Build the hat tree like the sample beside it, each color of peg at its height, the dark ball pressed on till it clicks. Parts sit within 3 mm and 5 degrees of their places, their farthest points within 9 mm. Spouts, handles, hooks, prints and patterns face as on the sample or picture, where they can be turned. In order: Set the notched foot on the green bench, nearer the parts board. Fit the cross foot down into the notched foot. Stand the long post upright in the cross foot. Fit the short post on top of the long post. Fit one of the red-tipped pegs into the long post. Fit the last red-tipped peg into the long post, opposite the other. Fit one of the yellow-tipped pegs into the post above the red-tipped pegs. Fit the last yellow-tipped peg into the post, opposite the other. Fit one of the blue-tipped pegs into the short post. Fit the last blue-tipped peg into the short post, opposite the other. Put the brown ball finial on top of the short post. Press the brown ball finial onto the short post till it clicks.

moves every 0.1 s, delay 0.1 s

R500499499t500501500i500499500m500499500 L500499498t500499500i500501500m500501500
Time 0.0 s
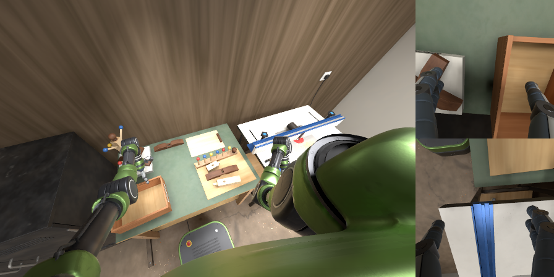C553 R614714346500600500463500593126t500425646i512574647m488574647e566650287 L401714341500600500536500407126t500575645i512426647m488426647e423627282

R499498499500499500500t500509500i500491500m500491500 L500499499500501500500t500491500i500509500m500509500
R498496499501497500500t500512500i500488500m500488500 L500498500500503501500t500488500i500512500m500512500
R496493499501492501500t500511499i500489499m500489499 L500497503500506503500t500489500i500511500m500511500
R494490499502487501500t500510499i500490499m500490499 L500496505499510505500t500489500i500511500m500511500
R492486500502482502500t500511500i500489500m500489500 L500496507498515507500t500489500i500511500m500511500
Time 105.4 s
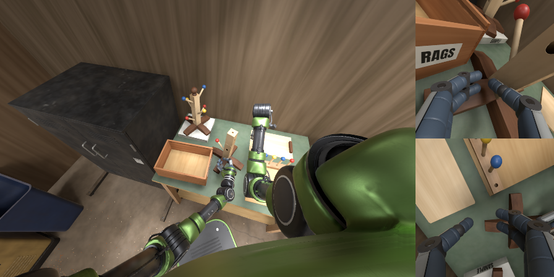C553 R581670380501599489440492420036t500473645i512526647m488526647e554652298 L525705359477540589579455541010t500514645i512487647m488487647e468652249

R562504465504514500500 Lm500485504
R561504464504514500500
R561504464504514500500
R560505462504515500500
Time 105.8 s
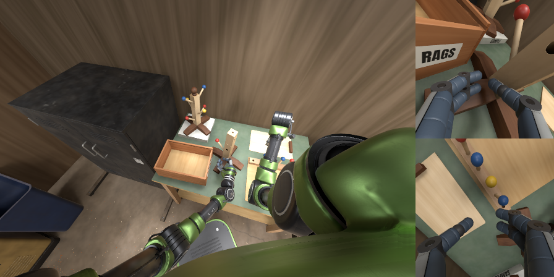C553 R602671368499600494428495431036t500473645i512526647m488526647e558654290 L525705359477540589579455541010t500514645i512487647m488487647e468652249

R559505462504515500500
R554508465505515500500
R548511468505514500500
R538512475504512500500 Lm500484503
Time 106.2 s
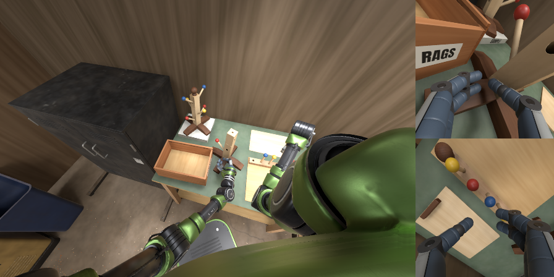C553 R621674356498600500417498445036t500473645i512526647m488526647e562655284 L525705359477540589579455541010t500514645i512487647m488487647e468652249

R529512481503510500500
R518511488
R509509493501504499500
hold
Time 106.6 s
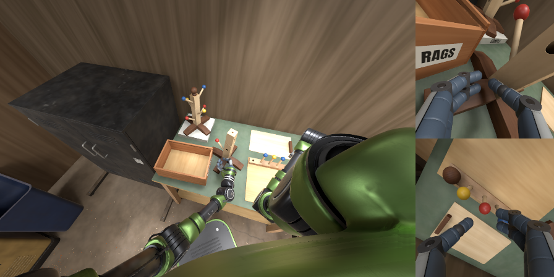C553 R629678351498600503412499453036t500473645i512526647m488526647e562655282 L525705359477540589579455541010t500514645i512487647m488487647e468652249

hold
R500500500
R500500500500500500500
hold
hold
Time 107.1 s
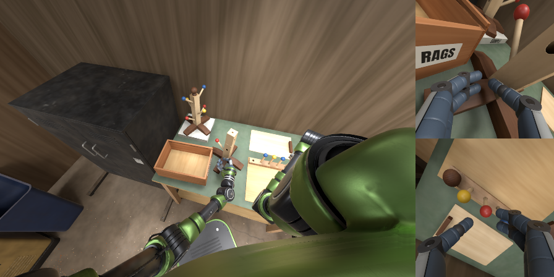C553 R630678351498600503412500453036t500473645i512526647m488526647e562656281 L525705359477540589579455541010t500514645i512487647m488487647e468652249

R499504501 Lm500485503
R499508501
R499516501
R500522501
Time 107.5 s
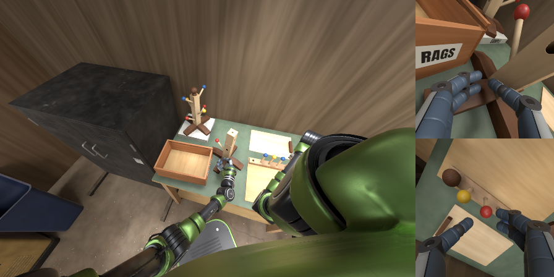C553 R629680351498600503412500453036t500473645i512526647m488526647e561656281 L525705359477540589579455541010t500514645i512487647m488487647e468652249

R499521501
R499517501
R499510500
hold
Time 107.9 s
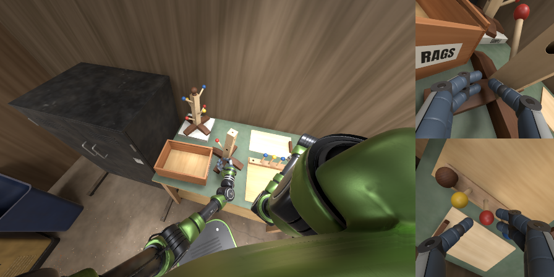C553 R629687351498600503412500453036t500473645i512526647m488526647e560656279 L525705359477540589579455541010t500514645i512487647m488487647e468652249

hold
hold
Rt500504500i500496500m500496500
Rt500505500i500495500m500495500
Rt500505500i500495500m500495500 Lm500486503
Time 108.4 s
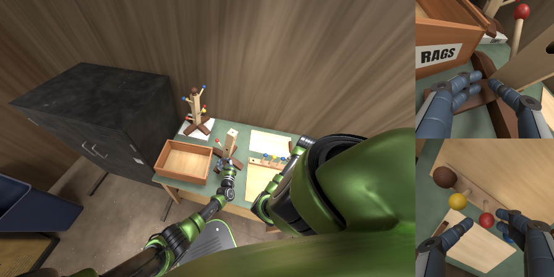C553 R629687351498600503412500453034t500474645i512525647m488525647e560656279 L525705359477540589579455541010t500514645i512487647m488487647e468652249

Rt500505500i500495500m500495500
Rt500505500i500495500m500495500
Rt500505500i500495500m500495500
Rt500505500i500495500m500495500
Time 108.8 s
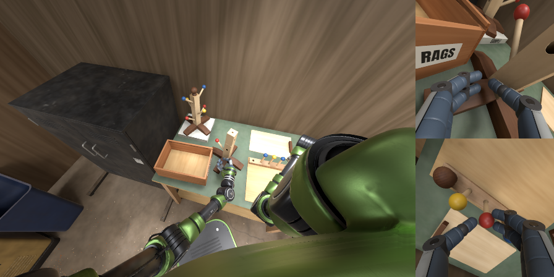C553 R629687351498600503412500453020t500481645i512518647m488518647e560656279 L525705359477540589579455541010t500514645i512487647m488487647e468652249

Rt500502500i500495500m500495500
Rt500504499i500497499m500497499
Rt500514494i500490496m500490496
Rt500523489i500484493m500484493
